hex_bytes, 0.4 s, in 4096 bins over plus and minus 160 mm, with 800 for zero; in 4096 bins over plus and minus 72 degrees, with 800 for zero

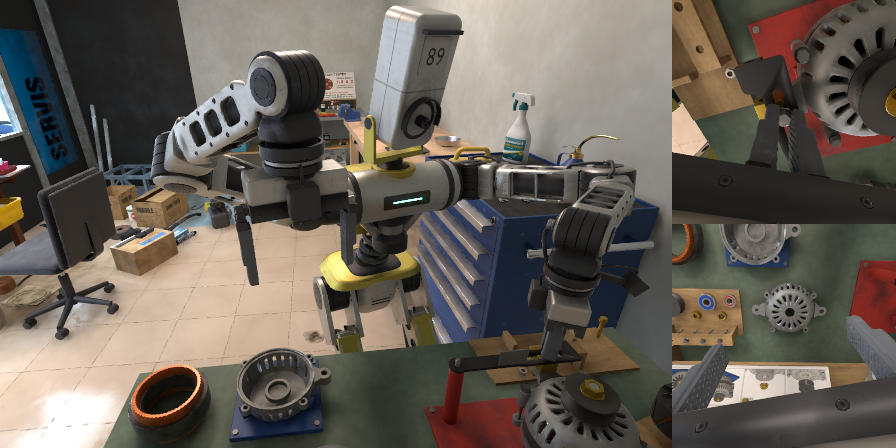R -50 235 391, 0 100 0, 94 0 34, 110. L 330 441 448, 0 100 0, -40 0 -91, 11. Base. Camera 594, -1 42 91, 100 3 0

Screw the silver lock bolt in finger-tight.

8008008008008008000007FA803806803803D69FFF800800800
